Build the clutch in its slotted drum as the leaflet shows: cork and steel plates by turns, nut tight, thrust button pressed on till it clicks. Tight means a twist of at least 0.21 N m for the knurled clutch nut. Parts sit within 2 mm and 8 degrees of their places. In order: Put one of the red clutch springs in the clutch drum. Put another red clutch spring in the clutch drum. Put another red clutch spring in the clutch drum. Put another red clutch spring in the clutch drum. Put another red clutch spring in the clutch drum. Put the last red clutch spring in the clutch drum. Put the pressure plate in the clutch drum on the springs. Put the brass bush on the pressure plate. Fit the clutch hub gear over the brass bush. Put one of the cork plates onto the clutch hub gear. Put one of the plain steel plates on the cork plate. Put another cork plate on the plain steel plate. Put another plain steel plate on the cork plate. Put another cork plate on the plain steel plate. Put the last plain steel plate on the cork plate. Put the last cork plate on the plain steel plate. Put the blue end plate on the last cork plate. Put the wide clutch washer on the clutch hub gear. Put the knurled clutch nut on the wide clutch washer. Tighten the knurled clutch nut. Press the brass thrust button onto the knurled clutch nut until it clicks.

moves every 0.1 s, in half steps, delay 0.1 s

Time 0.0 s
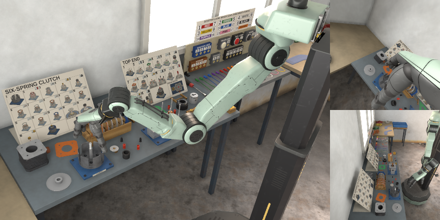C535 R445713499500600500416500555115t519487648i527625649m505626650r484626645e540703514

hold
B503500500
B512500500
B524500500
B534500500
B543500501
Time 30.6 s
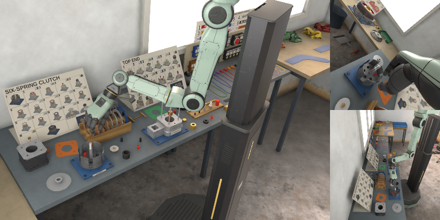C535 R444750567484599504436493423014t519533649i520579650m508552589r487548580e552707573

R570490575501528488500
R570490575499530488500
R570492577499530488500
R570490577499530488500
R570490577499530488500
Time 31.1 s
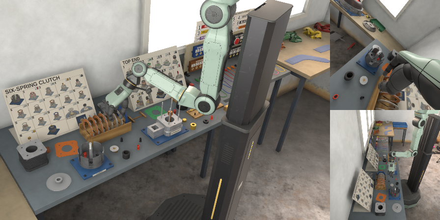C535 R464746588494600505417498444014t519533649i520579650m508552589r487548580e564707568

R570490577499528486500
R570490577497528486500
R570490577495530486500
R570490577495530486500
R571490579497528488500
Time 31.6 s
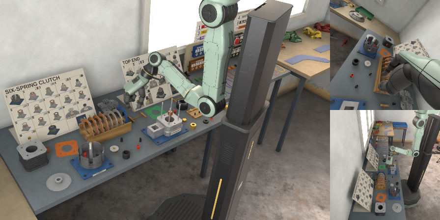C535 R482743606505600501406505466014t519533649i520579650m508552589r487548580e566706564

R571490579499528488500
R570490577499530490500
R572488576500530494500
R572488576502530496500
R572490576506528498500
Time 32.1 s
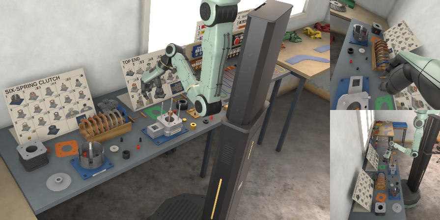C535 R504740629510599496401510496014t519533649i520579650m508552589r487548580e561706563

R574490576508528499500
R574488576510530503500
R572490574510530503500
R572494572510528503500
R568504567510526503500
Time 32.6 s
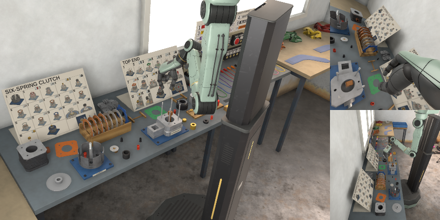C535 R524737650505600501403504524014t519533649i520579650m508552589r487548580e558707566

R559518559510522503500
R546536546508518501500
R533554533506514500500
R522574522504508500500
R511592511
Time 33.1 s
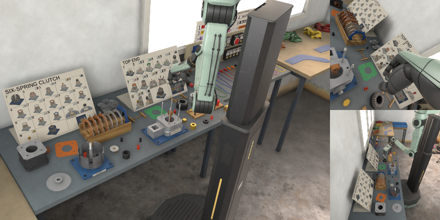C535 R535749661502600505408500539014t519533649i520579650m508552589r487548580e558707567

R504600504502502500500
R500598500
R500582500
R500562500
R500538500
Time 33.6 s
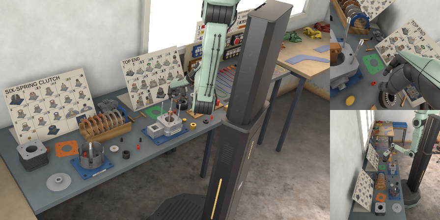C535 R536771662502600506408500539014t519533649i520579650m508552589r487548580e557707566

hold
hold
hold
R500516498t500503500i500498500
R502530498
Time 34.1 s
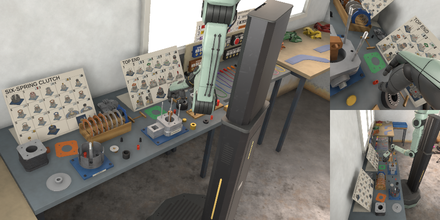C535 R536775662503600506408500540013t519533649i520579650m508552589r487548580e557707566

R502534500
R500534500
R500530500
R500524500
R500514500
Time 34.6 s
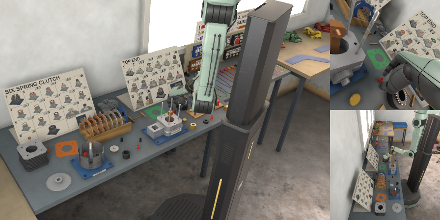C535 R536783662503600506408500539010t519536649i520577651m508552589r487548580e558707567

hold
hold
Rt500503500i500497500
Rt500507500i501493500
hold
Rt500507499i501493499
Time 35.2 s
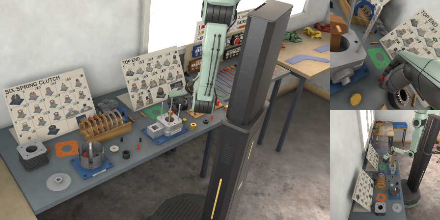C535 R536784662503600506408500540004t519540649i521573651m508552589r487548580e558707568

Ri501495500
Rt501505498i501495498r500500499
Rt501508497i502491497m500500497r500500497
Rt501511497i502489496m500499496r500500496
Rt501511497
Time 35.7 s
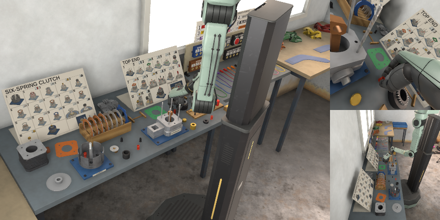C535 R536784662503600506408500540000t520542649i522570650m508552587r487549577e558707568

Rm500500496r500500497
Rm500500496r500500497
Rm500500496r500500497
Rm500500496r500501497
R500496500m500500496r500501497
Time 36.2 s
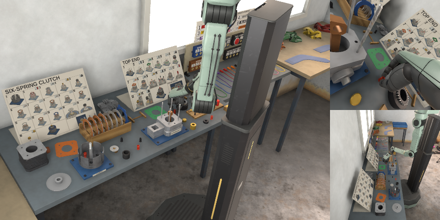C535 R536784662503600506408500540000t520543649i522570650m508552582r487549573e558707568

R500478500
R500454500m500501497r500501497
R500428500
R496410498
R483414489498500498500m500501498r500501498
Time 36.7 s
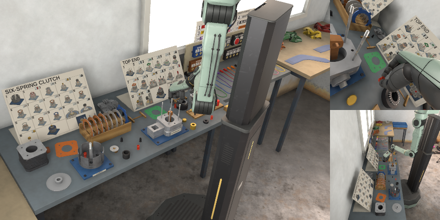C535 R536772662503600507408500540000t520543649i522570650m508553577r486550569e557707566

R466430481496498496500
R441454469494498495500
R420476456493496493500
R414488451493496493500
R414492451494496495500
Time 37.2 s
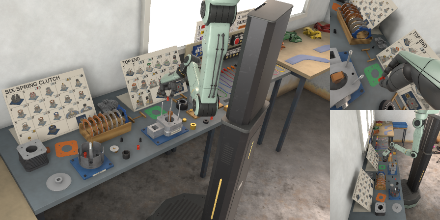C535 R519757652509600502408508537000t520543649i522570650m508554575r486551567e560706560

R416492453494496495500
R416492453494496495500
R416492451494496496500
R415492447
R415492441498496500500
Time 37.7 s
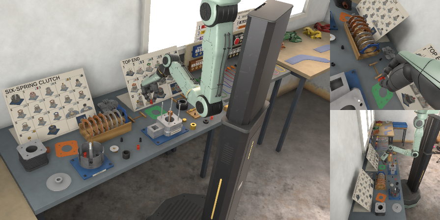C535 R498755639515599498407515534000t520543649i522570650m508554575r486551567e563706562

R416490435500496502500t503510497r500501500
R420490432504496504500
R424492430506496505500
R428492428507496507500
R430492425507494509500
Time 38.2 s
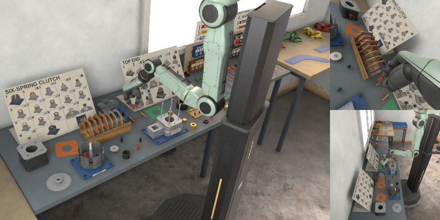C535 R474753619514599503406512531000t521543649i522570650m508554575r486552567e567706566

R432492423509494511500
R435492421509496511500
R439492419509496511500
R439490415507494511500
R443490410505494512500
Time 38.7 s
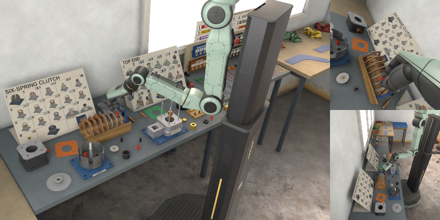C535 R455750597504599513404500527000t521543649i522570650m508554575r486552567e567706570

R448492408505496510500
R450492406505496510500
R454490403505494510500
R458490403503494510500
R458492403503494510500
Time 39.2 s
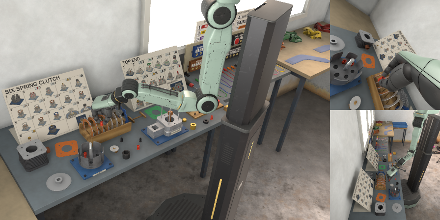C535 R441747571495598519403490523000t521543649i522570650m508554575r486552567e559707572

R461500411503496510500
R472528432501496508500
R482554457
R493566483
R500568498
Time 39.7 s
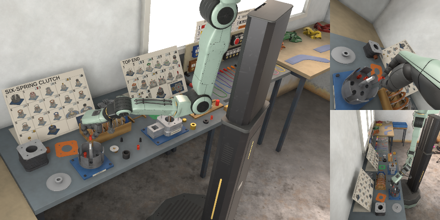C535 R434756554489597520403485520000t521543649i522570650m508554575r486552567e552707569

R502566502
R500560502t500510497
R500550502
R502538502
R502520500
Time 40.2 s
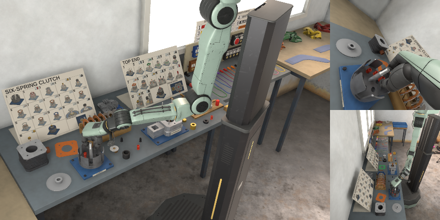C535 R434771555489597520403485520000t520543649i522570650m508554575r486552567e551707569

hold
hold
hold
R498502504
R498506506
R498506504
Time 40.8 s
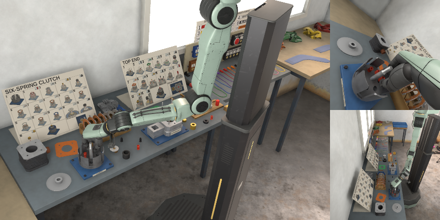C535 R434773555489597520403485520000t520543649i522570650m508554575r486552567e551707569

R500504502
R502504500
R502504498
R502504498
R500506500
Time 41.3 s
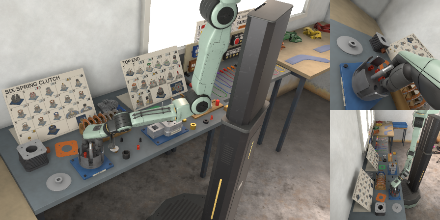C535 R434774555489597520403485520000t520543649i522570650m508554575r486552567e551707569

hold
hold
hold
Rt501505499i500494499
Rt500499500i500499500
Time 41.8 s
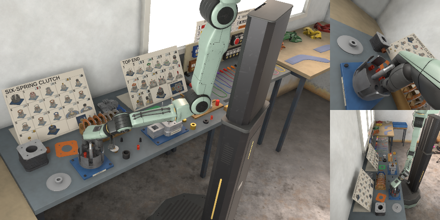C535 R434775555489597520403485520000t520543649i522570650m508554575r486552567e551707569

Ri500501500
hold
Rt500500499i500501500
Rt500499500i500501500
Rt500497500i500503500
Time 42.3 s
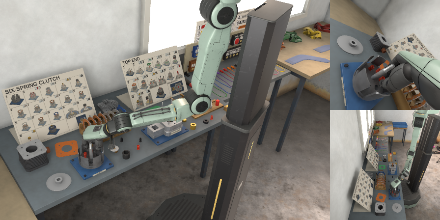C535 R434775555489597520403485520003t520541648i522572651m508554575r486552567e551707569

Rt500497500i500503499
Rm500500502r500499503
Ri499501500m500499508r500499506
Ri499500500m500499510r500499506
Rm500499509r500499506
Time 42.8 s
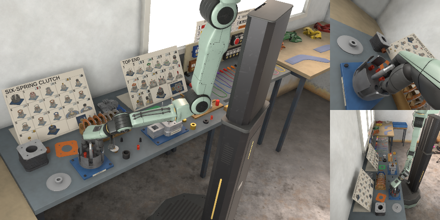C535 R434775555489597520403485520007t520538648i521576650m508553580r487551571e551707569

Rm499500506r500499505
Rr500498505
Rm500500503r500498504
R500498500
R500492500
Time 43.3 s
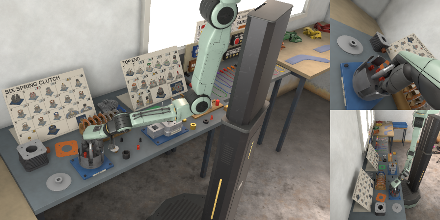C535 R434775555489597520403485520006t520538648i521575650m508552589r487548579e551707569

R500480500
R500462500
R500446500t500495500i499504500
R502436500i499505500
R500426504
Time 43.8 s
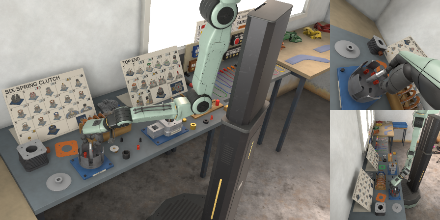C535 R434765555489597520403485520009t520536648i521576650m508552589r487548580e552707570

R501416510
R502428530500502500500
R507458564500504498500
R509482590500506496500
R512492601500506498500
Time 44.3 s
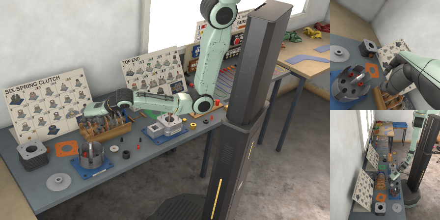C535 R436748565490598519404485522013t520533648i520580650m508552589r487548580e555707571

R517496605500506498500
R521498605502508498500
R524498602502508498500
R528498600500508498500
R534496600500508498500
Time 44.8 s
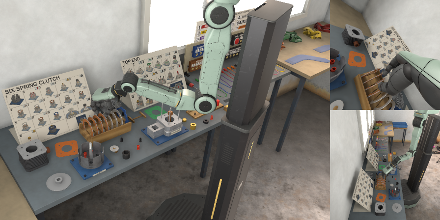C535 R442747597493598519405488529013t520533648i520580650m508552589r487548580e560707571

R542496597502506496500
R550498592502506496500
R555498588500508496500
R565498583498508494500
R572498576495508492500
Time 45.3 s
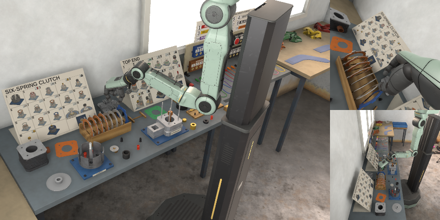C535 R457746622498599517407492535013t520533648i520580650m508552589r487548580e564707569

R578498568493508489500
R583498563491508485500
R587498557491506483500
R590498549489506485500
R596498542487506487500
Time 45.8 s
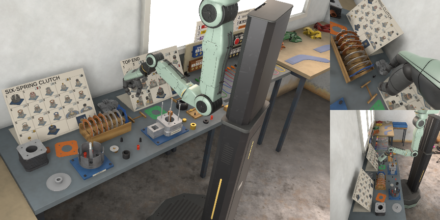C535 R481745639510599507409506540014t520533648i520580650m508552589r487548580e563707566

R599498536487506489500
R601498530491506493500
R602498526494506495500
R602498522498506496500
R600500516502506498500
